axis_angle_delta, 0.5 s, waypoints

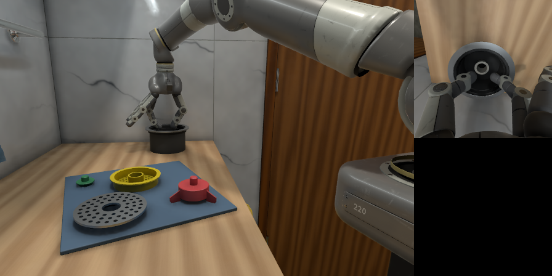R 272 -724 97, 0 -5 -100, 99 -12 0, 29, tips 0 -26 176, 30 123 158, 0 26 178, -30 125 157. Base. Camera 463 189 262, -34 -91 -23, -94 35 0

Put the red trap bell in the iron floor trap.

position: 0.7 8.7 3.1; rotation: 0.79 0.61 -0.06 0.3; gripper: 2.7; thumb: 0.0 0.0 0.0; index: 0.0 0.1 -0.1; middle: 0.0 -0.2 0.0; ring: 0.0 0.0 0.0
